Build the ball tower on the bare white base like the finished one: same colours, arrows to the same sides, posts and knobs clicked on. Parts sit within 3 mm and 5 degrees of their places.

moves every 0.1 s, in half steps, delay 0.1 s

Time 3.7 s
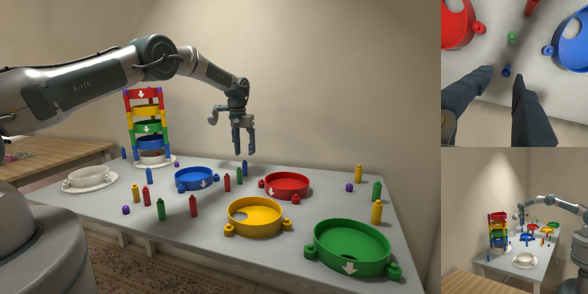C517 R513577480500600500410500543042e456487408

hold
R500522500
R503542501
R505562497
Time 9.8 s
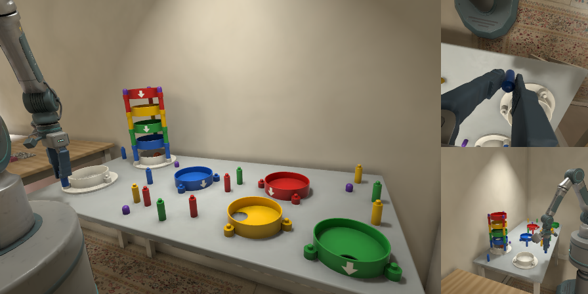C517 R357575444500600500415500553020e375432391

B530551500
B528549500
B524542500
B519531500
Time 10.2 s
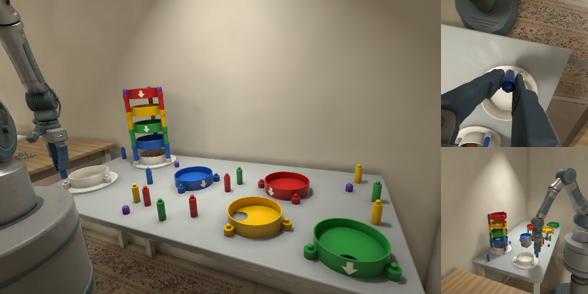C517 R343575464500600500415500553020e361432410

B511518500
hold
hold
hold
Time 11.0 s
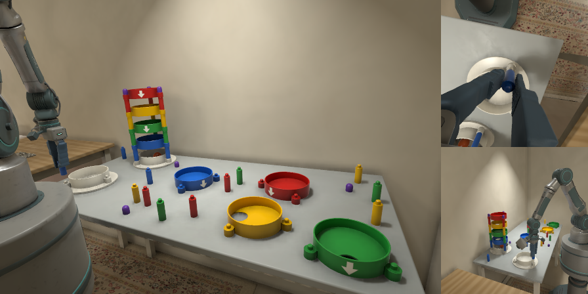C517 R339575470500600500415500553020e356432419

R499502498
R501522497
R501522497
hold
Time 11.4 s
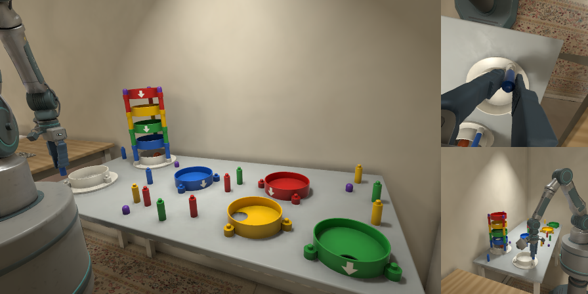C517 R339576470500600500415500553020e355433419

hold
hold
R502502499
R502506499
R502510499
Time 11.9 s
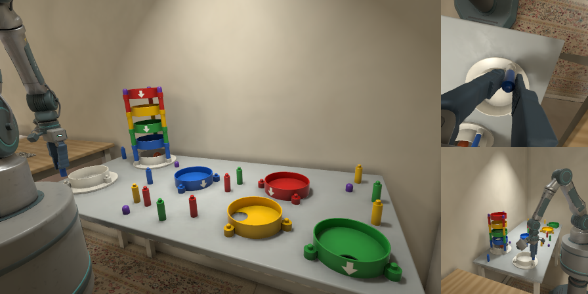C517 R339576470500600500415500553020e355433420

R502512499
R502512499
R502512499
R502514499
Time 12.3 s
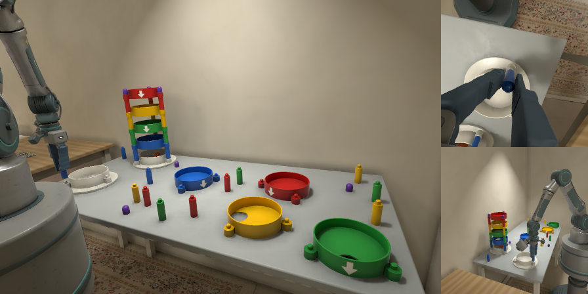C517 R339579470500600500415500553020e355434421

R500514500500500500500
R499512498
R501512497
R502512496
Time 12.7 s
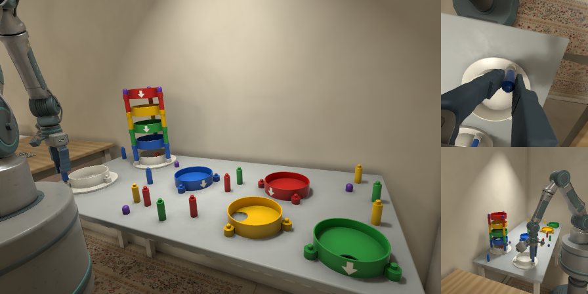C517 R339581470500600500415500553020e354436423

R501514497
R501516497
R501518497
R501512497
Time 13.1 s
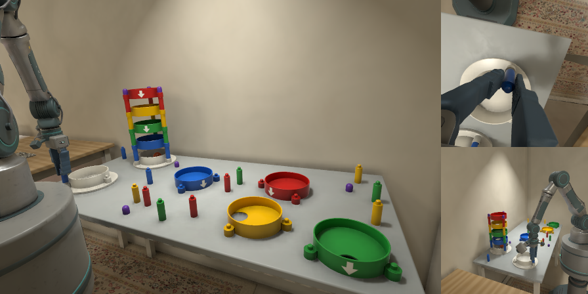C517 R339583470500600500415500553020e354437425

R501512497
R501518497
R501522497
R502526499
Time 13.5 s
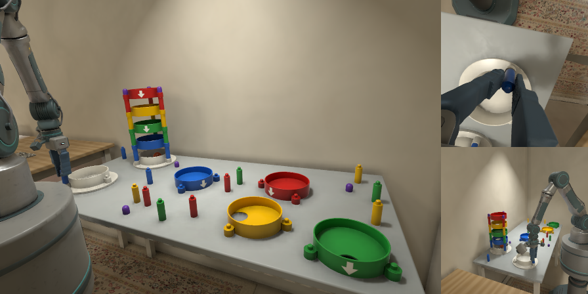C517 R339584470501600500415501553020e353438426

R503530501
R500502500
hold
hold
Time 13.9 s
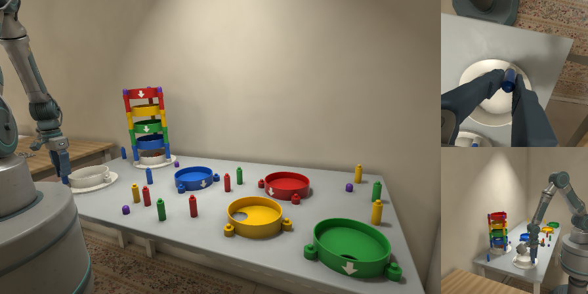C517 R339584470501600500415501553020e353438426

hold
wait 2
R503502498500500500522
hold
hold
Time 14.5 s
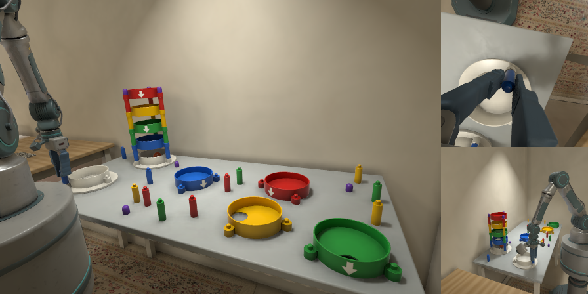C517 R339584470501600500415500553020e353437426

hold
hold
hold
R502492496
R501472497498500501500
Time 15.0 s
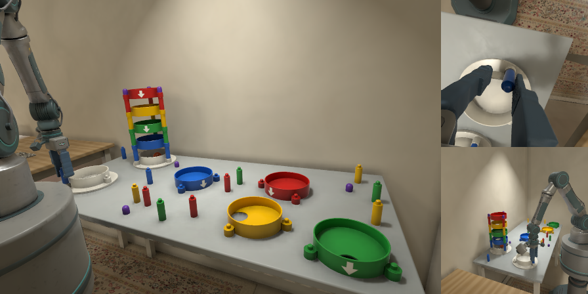C517 R339584470500600500415500553042e353437426

R500448500
R498430501
R512434500
R543456501500498500500
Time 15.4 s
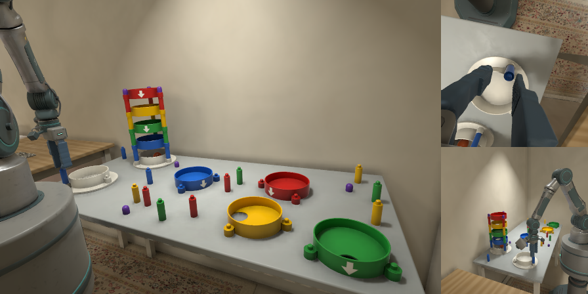C517 R339573470500600500415500553042e355433419

R582480502500496500500
R612496505500496500500
R628502506500494500500
R634506505
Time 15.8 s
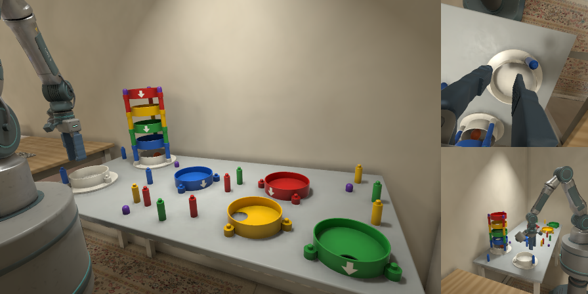C517 R356569471499600500414500551042e364429415

R635508503501494497500
R635510504501494497500
R635512506501494497500
R636514506501496497500
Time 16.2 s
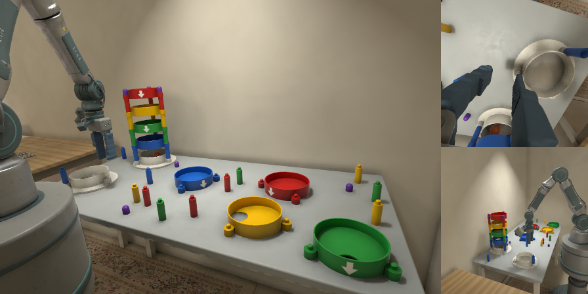C517 R384570473499600500412499547042e377430416

R633518505501496497500
R624520503499494498500
R607522505
R576522504501496497500
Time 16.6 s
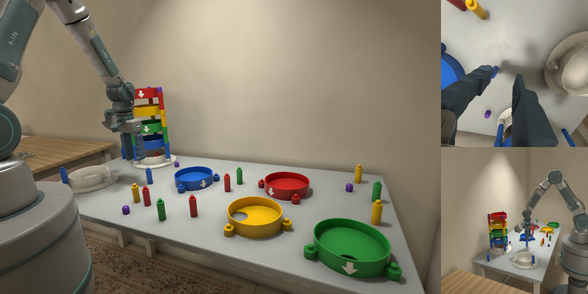C517 R410574474498600499410499544042e390433420

R544520502
R518512500
R504504500
hold
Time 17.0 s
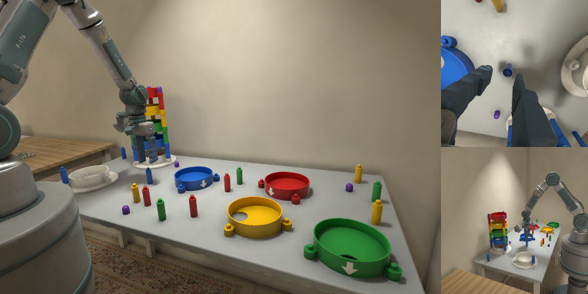C517 R418577475499600500410499543042e396436422

hold
R496514502
R493528503501500497500
R498540501
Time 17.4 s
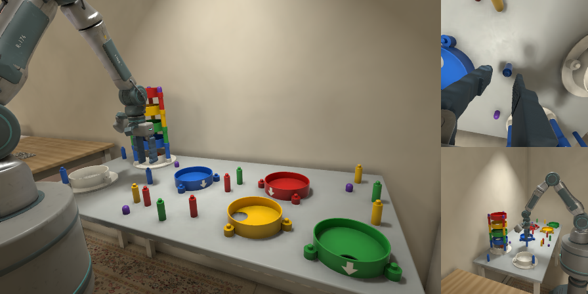C517 R418578475500600500410500543042e396437423

R505546496
R508550494
R506550495
R503540496
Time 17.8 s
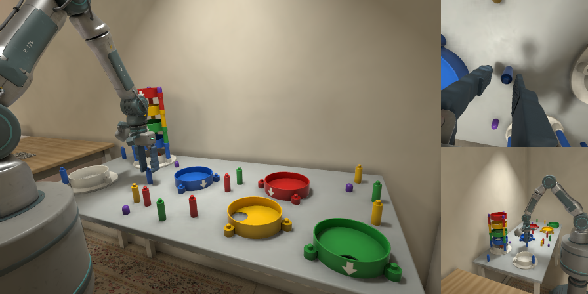C517 R419588475500600500410501543042e399442428

R503528496
R501514497
hold
hold
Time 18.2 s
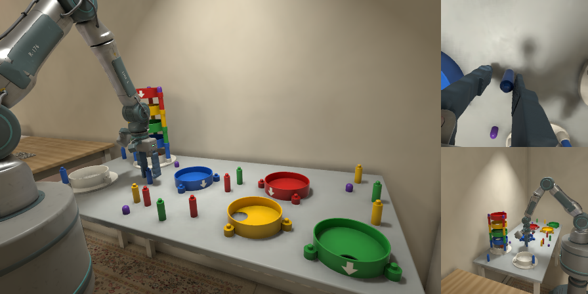C517 R419592474501600500410501543042e401445432

R499500498500500500460
R499502498500500500460
R500502500500500500460
R499502498500500500464
R499500498
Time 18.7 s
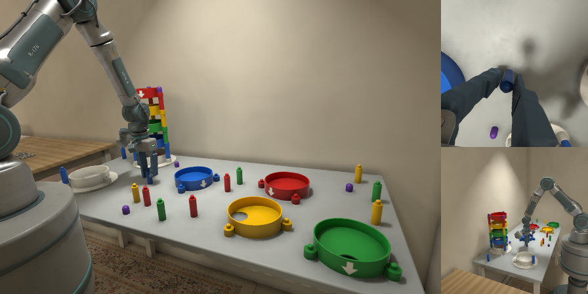C517 R419592474501600500410501543021e401445432

hold
R499498498
R496488500
R487474500
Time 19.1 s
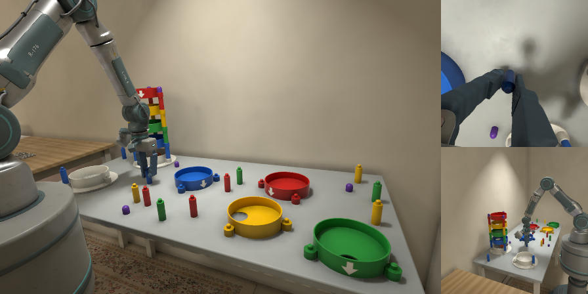C517 R419592474501600500410501543020e400445432

R461464501500496500500
R433462503500492500500
R410464506500490500500
R401466509501490502500
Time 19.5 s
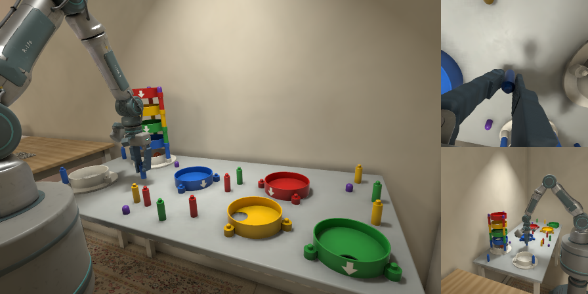C517 R412586475501600500409501541020e394440428

R396472506501492502500
R397474506501492502500
R400482506499490503500
R409488507499492503500
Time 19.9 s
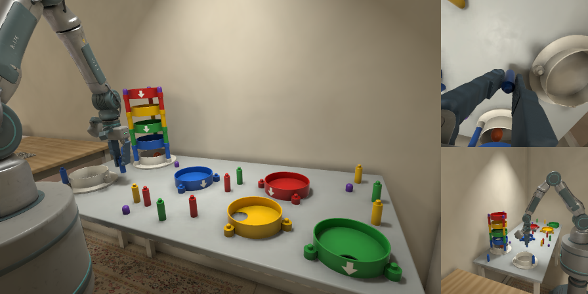C517 R391579477501600500406501535020e382435425

R430498507501494502500
R454506502501496502500
R479508500
hold
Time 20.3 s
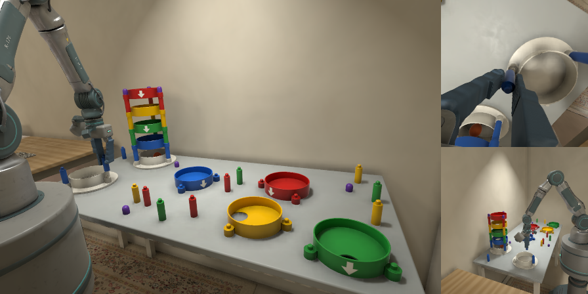C517 R376578478501600500405501530020e374435425

hold
hold
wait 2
R501502496
hold
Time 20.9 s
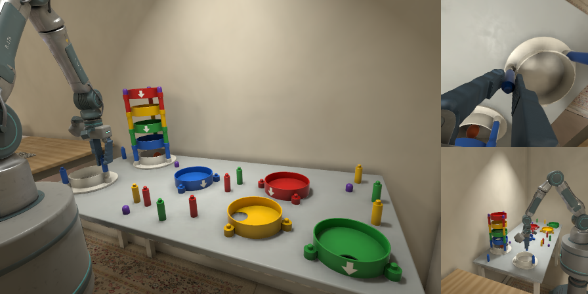C517 R375578478500600500405500530020e374435425

hold
R501500497
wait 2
R502504499
R502508499503500503500
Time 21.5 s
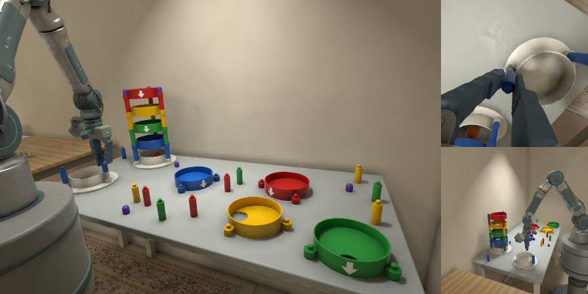C517 R375578478500600500405500530020e374435425

R502512499
R503512497
R501512497
R499512498
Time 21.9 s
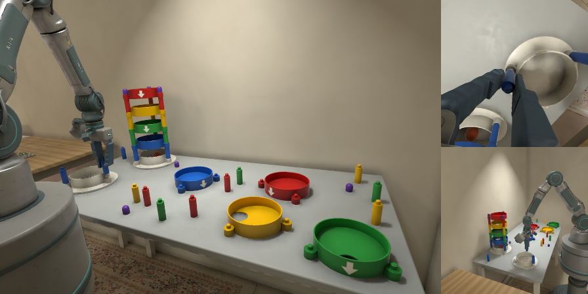C517 R376581478499600501405499530020e375436426

R499512498
R499512498
R501512497
R501512497
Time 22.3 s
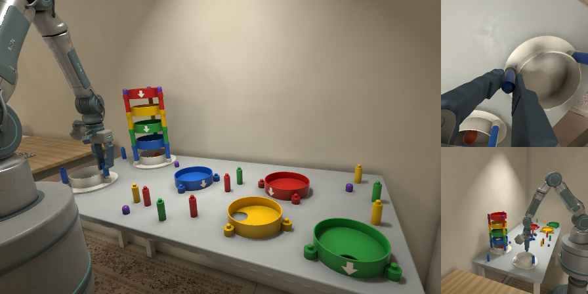C517 R376583478499600501405499530020e375437428

R501512497
R501512497
R501512497
R501516497
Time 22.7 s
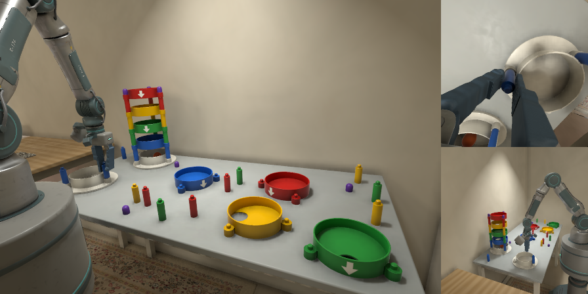C517 R376585478499600501405499530020e375438430

R501520497
R501524497
R499530498
R502500499
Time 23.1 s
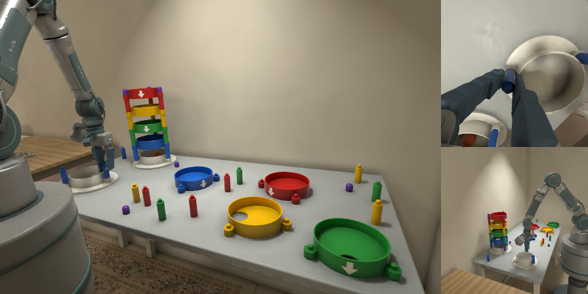C517 R376585478500600501405500530020e374439430

R501500497
hold
R499500496
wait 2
R499500496501500502522
hold
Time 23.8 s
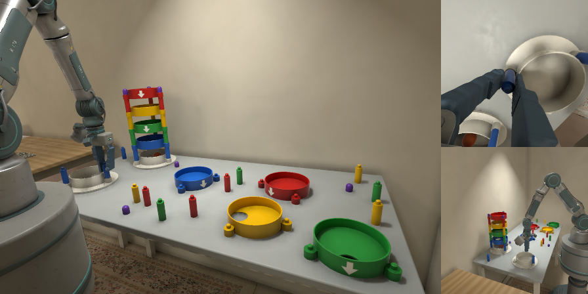C517 R376585478500600501404500530020e374439430

hold
hold
R501500497501500502500
hold
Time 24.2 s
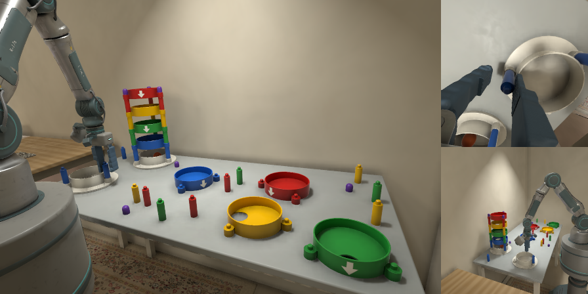C517 R376585478499600501405499530042e375438430

R501494497
R499476498498500501500
R497454499
R496436499
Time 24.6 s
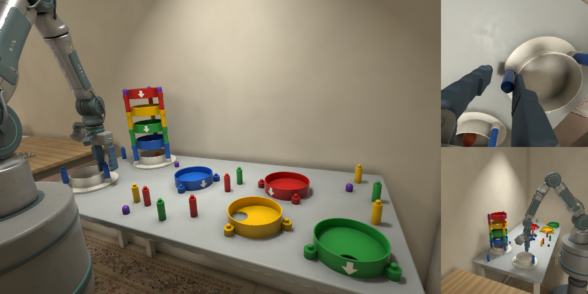C517 R376583478499600500404499530042e375437428

R493434504
R482452523500496500500
R467474547500492500500
R451490577500488500500
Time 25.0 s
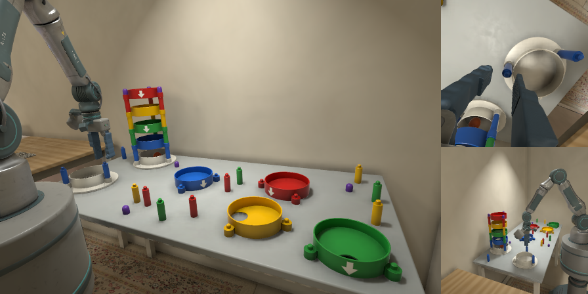C517 R374570480499600501404499529042e373432421

R442496599500486500500
R443502609500484500500
R451504613500484500500
R461506614500484502500
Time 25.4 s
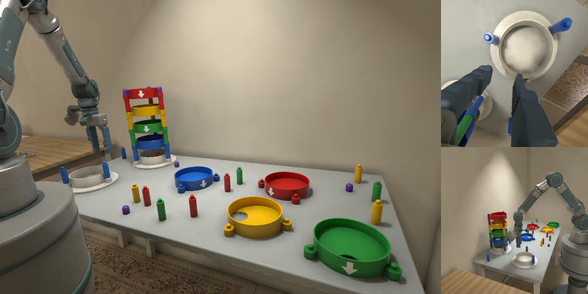C517 R363569499499600499402499519042e368439431

R470508619502484502500
R479510620502484502500
R489510622502484502500
R499512623502484502500
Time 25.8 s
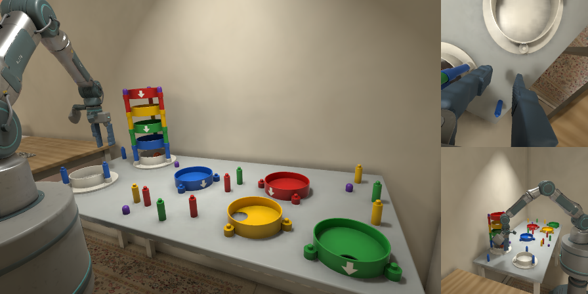C517 R356571524499600499400499508042e364454445

R508514620502484500500
R514518612502486500500
R517520594504488500500
R517520566504492500500
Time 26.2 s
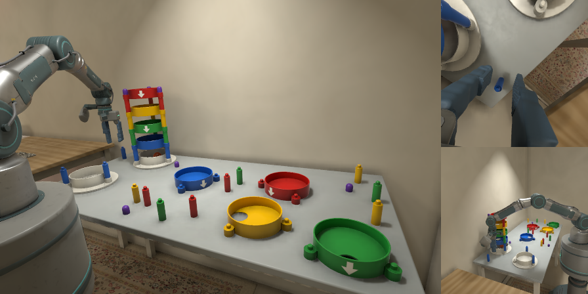C517 R356573549499600498400499497042e364478460

R512514539504494500500
R507508516
hold
hold
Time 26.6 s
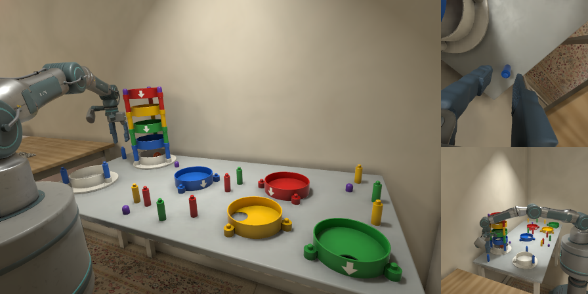C517 R358576559499600499400499492042e365494466

hold
hold
hold
R500500494
hold
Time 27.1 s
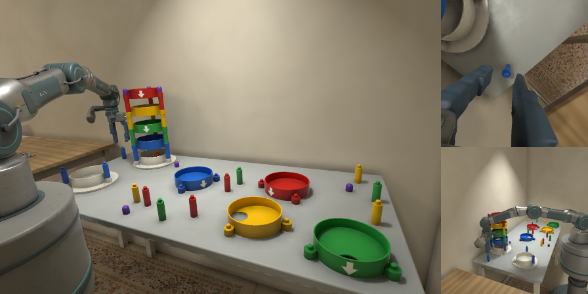C517 R358576559499600500400499492042e365494466

hold
hold
R500512502
R498526506
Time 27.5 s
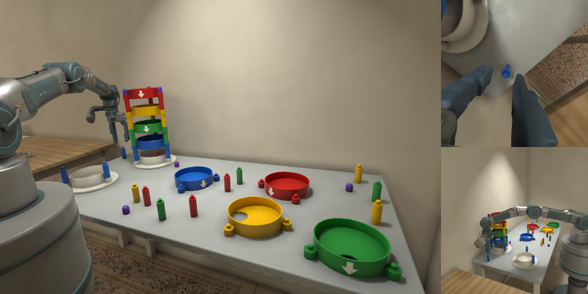C517 R358576559499600500400499492042e365493465

R502542504
R508546501500500498500
R510550497
R508548497
